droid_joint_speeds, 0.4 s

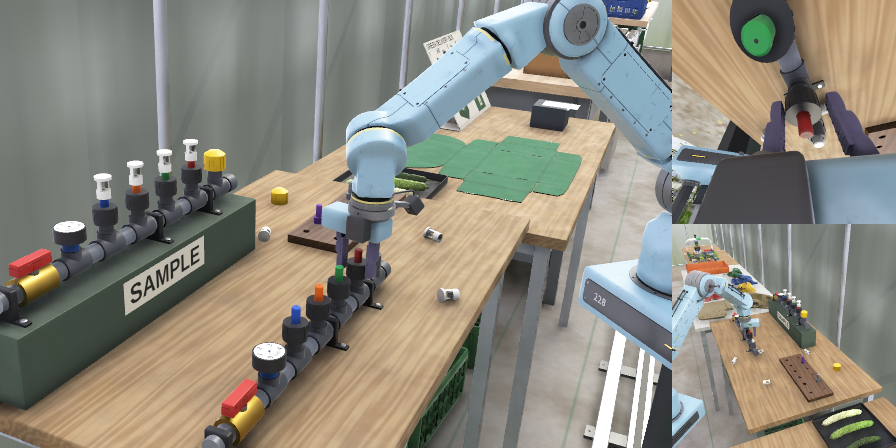R joints 8 44 4 86 -19 59 -52, 638 -58 83, 0 0 -100, 54 -84 0, 42. Torso joints 512. Base. Camera 1078 882 571, -35 -86 -37, -93 36 5

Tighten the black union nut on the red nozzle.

[0.37, 0.00, 0.51, 0.07, -0.46, 0.01, -1.77, 0.42, 0.000, 0.000, 0.000, 0.000]
